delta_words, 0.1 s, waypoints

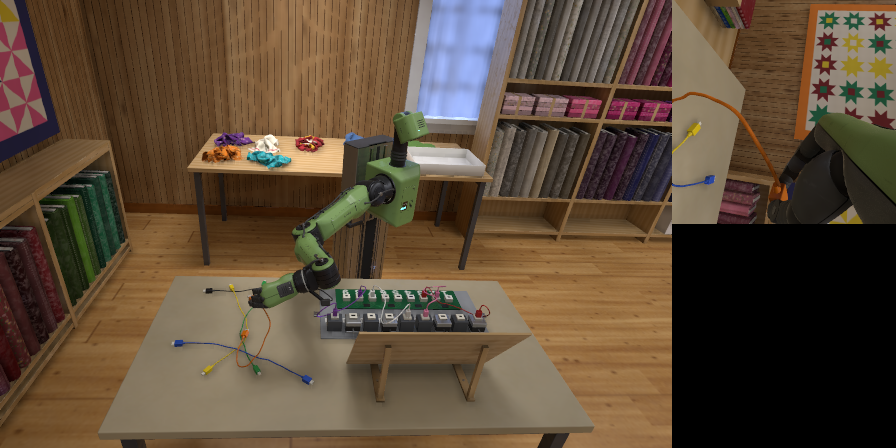R -183 746 909, -70 53 48, -61 -10 -79, 5, tips 15 34 124, 16 62 125, 6 45 63, -11 42 56. Base. Camera 1801, 3 47 88, 100 -6 0

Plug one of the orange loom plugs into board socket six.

R left 9 up 35 near 3 tipnear 4 ccw 1 tipleft 2 close 5t501512496i502490497m500499501r500500500 B500500500
